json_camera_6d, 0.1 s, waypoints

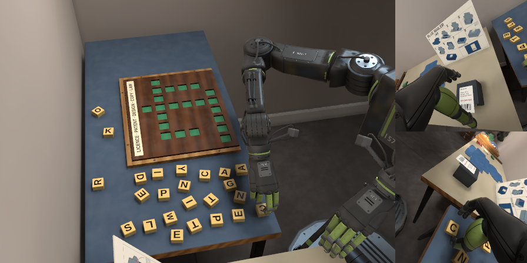R 194 193 1157, 0 71 71, 18 69 -70, 54, tips 15 12 124, 24 82 125, 6 81 125, -10 40 66, -21 39 60. L 326 223 900, -1 71 71, 85 -37 38, 96, tips 15 12 123, 21 -106 124, 4 -106 125, -13 -107 122, -28 -104 102. Base. Camera 1016, 0 -70 -71
{"right": {"position": [0.194, 0.193, 1.157], "rotation": [0.984, -0.127, 0.129, 0.180, 0.695, -0.696], "gripper": 0.054, "thumb": [0.015, 0.012, 0.124], "index": [0.024, 0.082, 0.125], "middle": [0.006, 0.081, 0.125], "ring": [-0.010, 0.040, 0.066], "little": [-0.021, 0.039, 0.060]}, "left": {"position": [0.326, 0.223, 0.900], "rotation": [-0.533, -0.604, 0.592, 0.846, -0.371, 0.383], "gripper": 0.096, "thumb": [0.015, 0.012, 0.123], "index": [0.021, -0.106, 0.124], "middle": [0.004, -0.106, 0.125], "ring": [-0.013, -0.107, 0.122], "little": [-0.028, -0.104, 0.102]}, "base": [0.000, 0.000, 0.000]}

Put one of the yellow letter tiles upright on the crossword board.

{"right": {"position": [0.193, 0.196, 1.159], "rotation": [0.984, -0.126, 0.129, 0.181, 0.695, -0.696], "gripper": 0.055, "thumb": [0.015, 0.012, 0.125], "index": [0.024, 0.082, 0.125], "middle": [0.006, 0.082, 0.125], "ring": [-0.010, 0.041, 0.066], "little": [-0.021, 0.039, 0.060]}, "left": {"position": [0.326, 0.223, 0.900], "rotation": [-0.534, -0.602, 0.594, 0.846, -0.377, 0.378], "gripper": 0.096, "thumb": [0.015, 0.012, 0.123], "index": [0.021, -0.106, 0.124], "middle": [0.004, -0.106, 0.125], "ring": [-0.013, -0.107, 0.122], "little": [-0.028, -0.104, 0.102]}, "base": [0.000, 0.000, 0.000]}
